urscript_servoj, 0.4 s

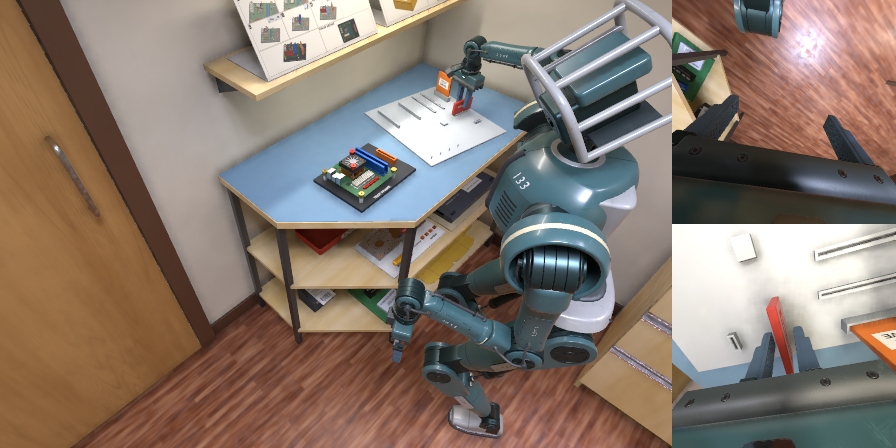R joints 69 102 -78 76 -84 83 -77, 267 -687 855, 0 0 -100, 77 -64 0, 26. L joints -11 -2 1 126 -2 -115 -2, 290 229 670, 0 0 -100, 0 100 0, 110. Torso joints 303. Base. Camera 274 792 1697, 22 -65 -73, -95 -31 -2
servoj([1.2040, 1.7817, -1.3598, 1.3181, -1.4579, 1.4427, -1.3376]) # right
rq_move(196) # right
servoj([-0.1954, -0.0293, 0.0165, 2.1989, -0.0284, -2.0028, -0.0338]) # left
rq_move(0) # left
set_torso([0.303])
set_base([0.000, 0.000, 0.0000])

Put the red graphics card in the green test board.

rq_move(251) # right
